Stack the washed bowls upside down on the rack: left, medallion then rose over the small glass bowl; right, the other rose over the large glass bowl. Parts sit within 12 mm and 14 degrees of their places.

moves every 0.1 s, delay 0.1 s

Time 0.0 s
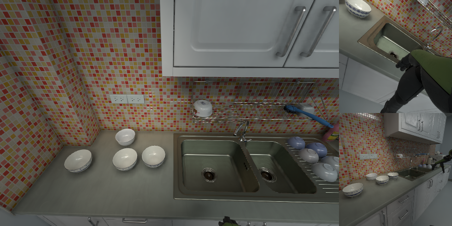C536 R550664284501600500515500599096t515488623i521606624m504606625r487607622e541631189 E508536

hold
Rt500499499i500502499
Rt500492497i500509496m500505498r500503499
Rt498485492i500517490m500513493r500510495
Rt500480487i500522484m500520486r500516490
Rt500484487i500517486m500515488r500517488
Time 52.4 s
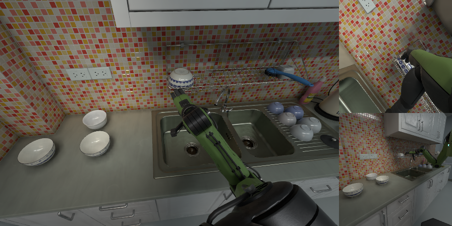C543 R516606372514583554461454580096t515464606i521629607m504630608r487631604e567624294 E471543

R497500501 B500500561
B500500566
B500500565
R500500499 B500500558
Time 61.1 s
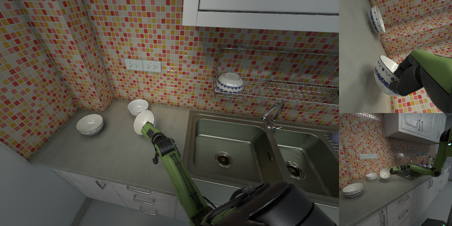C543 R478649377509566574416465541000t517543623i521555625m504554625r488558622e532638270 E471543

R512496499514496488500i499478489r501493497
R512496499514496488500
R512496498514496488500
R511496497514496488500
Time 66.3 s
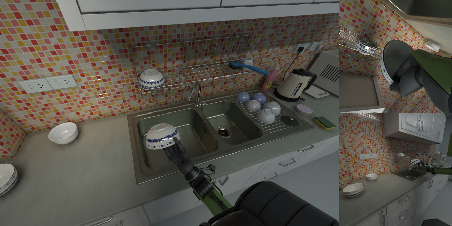C543 R507616338472412537434546559000t515540624i519553624m503554624r488556620e572630244 E471543

B500500450
B500500461
Rt501534481r500499500 B500500473
B500500486
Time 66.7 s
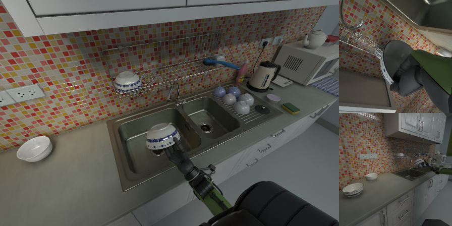C543 R507616338472412537434546559000t515540624i519553624m503554624r488556620e572630244 E471543

hold
hold
hold
R503505498502500501500 B500500500
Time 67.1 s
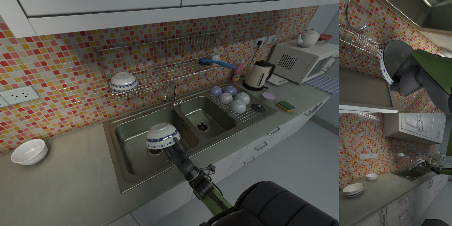C543 R507616338472412537434546559000t515540624i519553624m503554624r487556621e572630243 E471543

R507513495503500502500
R512523490504500503500
R516529486506501504500
R520534480506501505500
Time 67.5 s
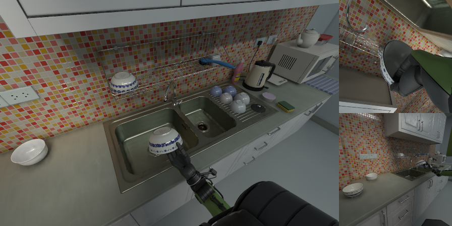C543 R511623335474409534433542561000t515540624i519553624m503554624r487556621e572630242 E471543

R523535475506501505500
R524535472505501504500
R524533471505501504500
R523532471505502505500
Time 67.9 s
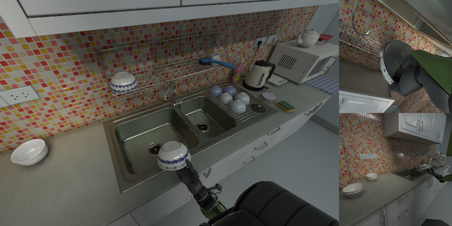C543 R521638324480406527431533565000t515540624i519553624m503554624r487556621e569631240 E471543

R520530474505502505500
R513525484505503504500
R507520494504503504500
R501517501503503503500
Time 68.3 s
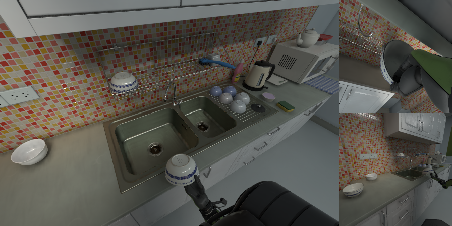C543 R529650315485403521432526569000t515540624i519553624m503554624r487556621e565633242 E471543

R498515504502503502500
R498513503502503502500
R498513501501503501500
R498513500499503499500
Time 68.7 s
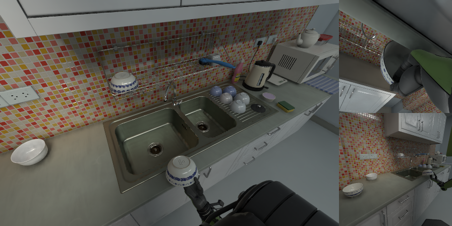C543 R529657315489403520434522572000t515540624i519553624m503554624r487556621e558636249 E471543

R499512500498503498500
R500510500497502498500
R499509500496502497500
R499509500495502496500
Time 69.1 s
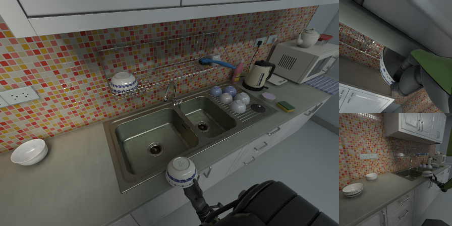C543 R529662316486404524437527573000t515541624i519553624m503553624r487556621e554637253 E471543

R500508499495501496500
R500507500495501497500
R500507500496501497500i501480490
R499508501495502496500
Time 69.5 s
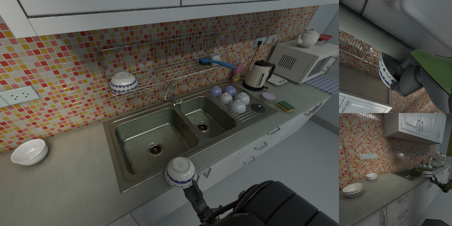C543 R528666316481407531441536572000t515542623i519554625m503554624r487557621e555637251 E471543

R499509501495502496500
R499509501495501497500
R499509501496501497500
R499506500497501498500
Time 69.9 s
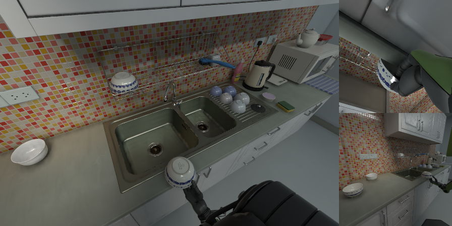C543 R528669317477410537444544571000t515542623i519554625m503554624r487557621e556636249 E471543

Rt500531483r500497499
hold
R499500500
Rt500524488i500483492m501494497
Rt500508497i501494498m500498499r500499500
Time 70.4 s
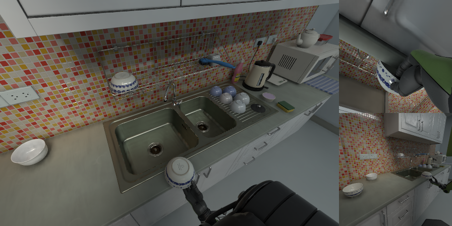C543 R528670317476411539445546570000t515542623i519554625m503554624r487558621e556636249 E471543

R499501499t500499500i501501500m500501500r500501500
R500502498498500499500t501498500i502502500m500502500r500502500
R502504496496500498500t500497500i500503500m500503500r500503500
R503507495495500496500t500496500i500503500m500504500r500504500
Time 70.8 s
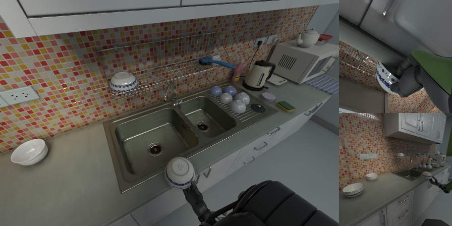C543 R528671316475412540446547570002t514540623i518557625m503557625r487560622e556636248 E471543

R503509495494501496500t500492501i501506500m500506500r501506499
R502510496494501495500t501492501i501507499r501506500
R502510497493501494500i502504500m501503500r500504500
R502511496492501494500i502501500r500499500
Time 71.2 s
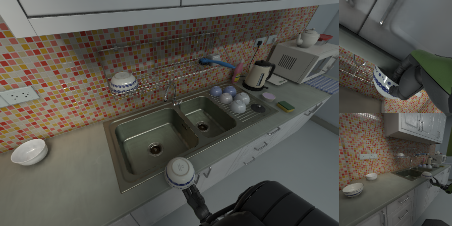C543 R529675315470418548450557566016t515533624i519564625m503563625r488567621e558635244 E471543

R503511494491501494500r500497500
R505508491492500494500
R507505488494500495500i500499500
R508503486495500496500
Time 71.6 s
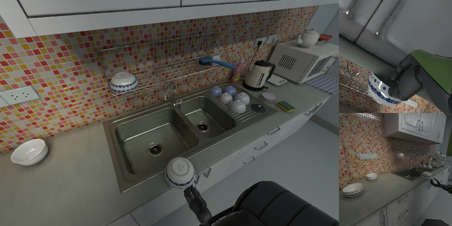C543 R530680312464427558456568559017t515531624i521564625m504563625r488564621e563633238 E471543

R508501486496499497500
R506500489
R504500492499500499500
R502500496499500499500
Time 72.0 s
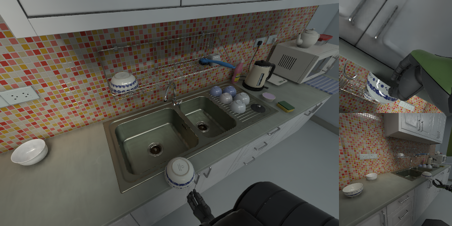C543 R533680307461431561458572555017t515531624i521563625m504563625r488564621e567630233 E471543

hold
hold
hold
R502493494498499505500t500490500i500509500m500509500r500509500
R504486488497497510500t500482500i500518500m500516500r500515500
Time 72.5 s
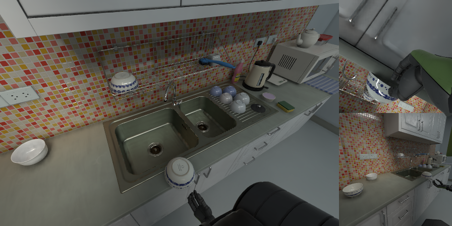C543 R534680306460432561459573554017t515531624i521563625m504563625r488564621e567629231 E471543

R505480484495496514500t500475500i500524500m500522500r500521500
R504477485494495516500t500473500i500526500m500524501r500526500
R502476488493495516500t500477500i500523500m500525501r500525500
R500476491493495516500t500473494i500526494m500527496r500520497
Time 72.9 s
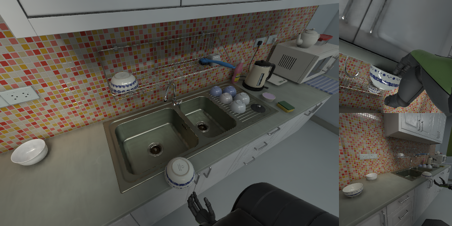C543 R535673301470430564443567547066t515506625i521588626m504586625r487587622e572625224 E471543

R498476494492494517500t500478492i500523489m500528489r500524491
R496477497491494517500t500476486i500522485m500528483r500528484
R494478501491494516500t499482487i500518485
R493479504491494515500t499488490m500510492
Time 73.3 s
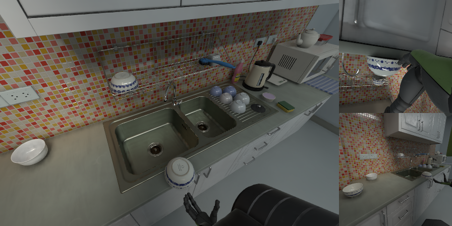C543 R535662298482432571424555533096t515476617i521618617m504621616r487618614e576619218 E471543

R491479506490494515500t500495494r500504496
R490479507490494515500
R488480509489494514500
R487481511488494514500
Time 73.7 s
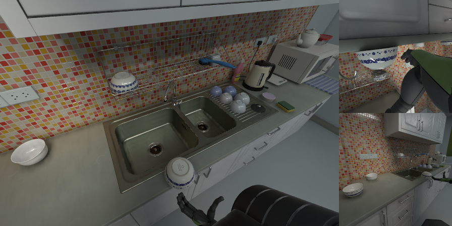C543 R532654301490440579411540519096t515464607i521630607m504631608r487630605e579615215 E471543

R486482512488495513500
R486483513487495513500
R485483514487495513500
R485484515486495512500
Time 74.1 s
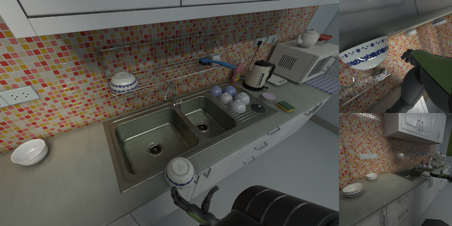C543 R526646306494454589403523506096t515464606i521630607m504631608r487631604e581613214 E471543

R484485515486496512500
R485486515485496512500
R485486514485496511500
R485487515485497511500
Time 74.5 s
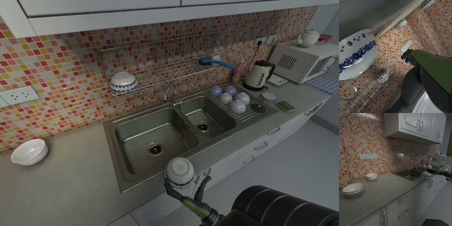C543 R519641313495473596400505497096t515464606i521630607m504631608r487631604e581613215 E471543

R486489514484498510500
R486490513483498510500
R487492513483499510500
R488493513483500509500
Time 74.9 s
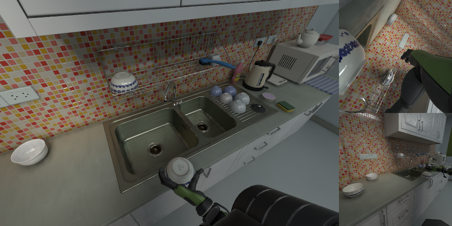C543 R513637319494496600401488494096t515464606i521630607m504631608r487631604e581615217 E471543

R490494511483501509500
R491495510483501509500
R492497509483502508500
R494498509483503507500
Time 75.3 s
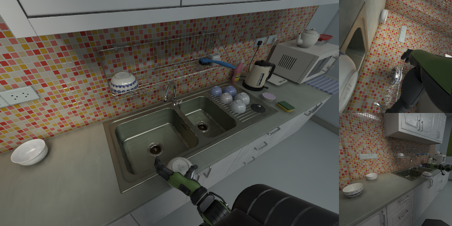C543 R509635324494520598403474500096t515464606i521630607m504631608r487631604e580618221 E471543

R495500508483504507500
R496502508483504507500
R497503507483505506500
R499504506483506506500
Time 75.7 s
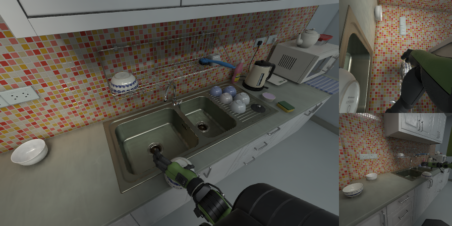C543 R506636327496544590407465513096t515464606i521630607m504631608r487631604e578622226 E471543

R500505505483507506500
R501506504483508505500
R502507504483509505500
R503508504484509504500
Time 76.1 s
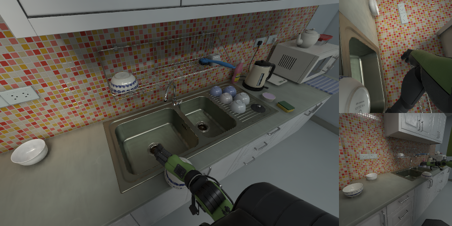C543 R507639329500565576413463532096t515464606i521630607m504631608r487631604e576625232 E471543

R504508503484510504500
R505509502484511504500
R505510501485511503500
R505511501485511502500
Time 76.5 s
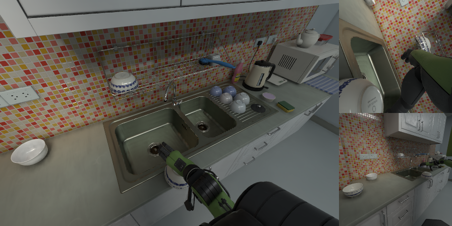C543 R509644330505582557421468553096t515464606i521630607m504631608r487631604e574628238 E471543

R506511500485512502500
R507511500486513502500
R507511500486513502500
R507511499486513501500
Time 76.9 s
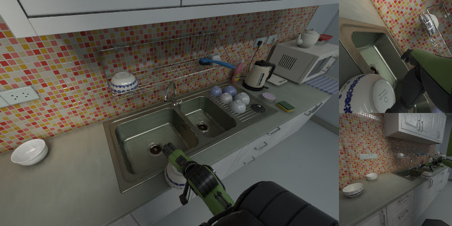C543 R511649329510592537434479572096t515464606i521630607m504631608r487631604e570631243 E471543

R507510499488512500500
R507509499489511500500
R506508498490510500500
R505506498492509500500
